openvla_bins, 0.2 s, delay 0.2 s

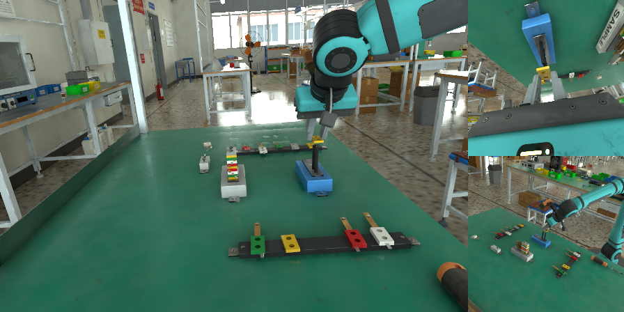R 183 -50 682, 5 60 80, -100 7 1, 21. Base. Camera 314, -6 -94 -33

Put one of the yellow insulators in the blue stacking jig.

128 134 129 128 128 128 35 128 128 128
